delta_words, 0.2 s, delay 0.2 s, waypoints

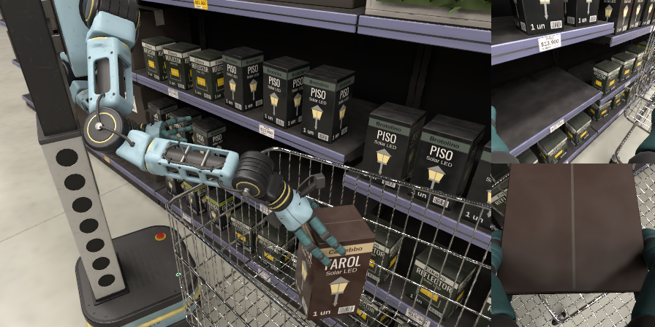R 145 544 601, 65 76 9, 16 -2 -99, 112, tips 18 -65 131, 19 66 131, -19 66 130, -19 -66 130. L -200 543 1084, 100 9 4, 4 -1 -100, 112, tips 19 82 121, 19 -84 120, -19 -83 120, -19 85 120. Camera 906, -2 52 85, 100 3 0

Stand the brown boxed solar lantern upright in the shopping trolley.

R left 1 down 67 away 1 ccw 1 close 11t500517504i501469506m501477506r501519505 L up 1 tipright 1t500502499i500500500m500499500r500501500
